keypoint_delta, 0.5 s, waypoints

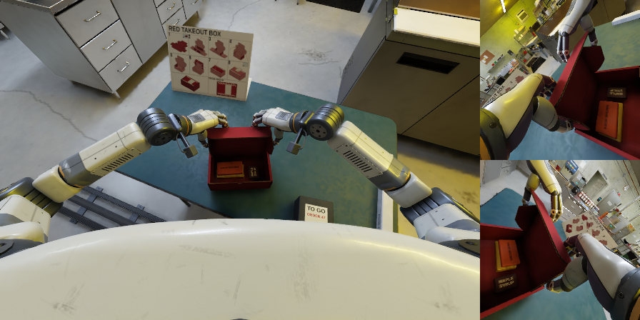R 85 521 379, -20 97 16, -76 -25 60, 75, tips 15 1 124, 21 91 126, 4 91 125, -13 91 122, -27 92 108. L -83 520 372, 19 97 17, -71 25 -65, 76, tips 14 -1 124, 21 -91 125, 4 -91 126, -13 -91 121, -27 -93 108. Base. Head 0 62. Camera 1473, 0 88 47, 100 0 0

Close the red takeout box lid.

R492500500487495509509504483t500512501i500495500m500497500r500495500l500496501 L508499500511496512492504485t501495500i500503500m500501499r500506500l500506501 B500500500
